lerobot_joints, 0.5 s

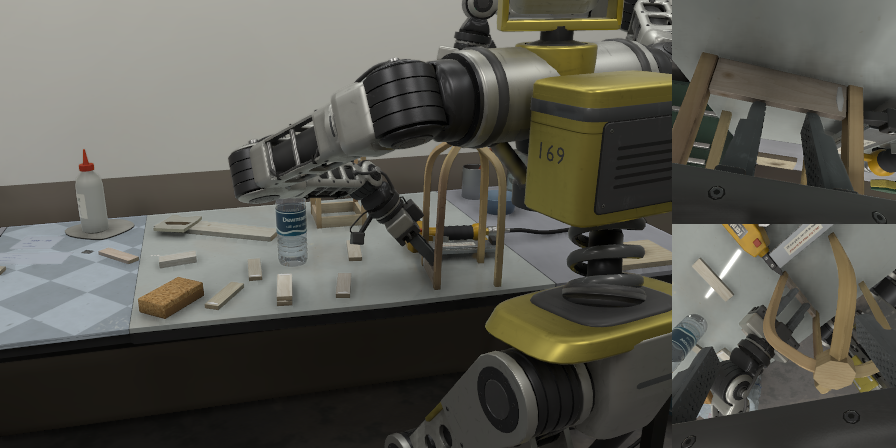R joints 115 39 -100 105 113 -80 109, 423 -108 312, 3 18 -98, -72 -68 -15, 110. L joints 62 27 -91 88 -79 52 -63, 382 -32 44, -23 -61 -76, 94 -35 0, 30. Torso joints 304. Base. Camera -669 630 539, 87 -38 -33, -41 -91 -2
{"right_j1.pos": 114.6, "right_j2.pos": 39.5, "right_j3.pos": -100.3, "right_j4.pos": 104.6, "right_j5.pos": 112.7, "right_j6.pos": -80.5, "right_j7.pos": 109.4, "right_grip.pos": 100, "left_j1.pos": 62.1, "left_j2.pos": 26.6, "left_j3.pos": -90.7, "left_j4.pos": 87.8, "left_j5.pos": -78.5, "left_j6.pos": 51.8, "left_j7.pos": -62.8, "left_grip.pos": 28, "t1.pos": 303.9, "forward.pos": 0.0, "left.pos": 0.0, "turn_left.pos": 0.0}

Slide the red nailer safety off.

{"right_j1.pos": 101.8, "right_j2.pos": 42.9, "right_j3.pos": -102.7, "right_j4.pos": 91.1, "right_j5.pos": 110.7, "right_j6.pos": -64.1, "right_j7.pos": 123.6, "right_grip.pos": 100, "left_j1.pos": 61.8, "left_j2.pos": 26.3, "left_j3.pos": -91.1, "left_j4.pos": 87.2, "left_j5.pos": -79.0, "left_j6.pos": 51.6, "left_j7.pos": -62.9, "left_grip.pos": 27, "t1.pos": 304.7, "forward.pos": -0.2, "left.pos": 0.0, "turn_left.pos": 0.0}
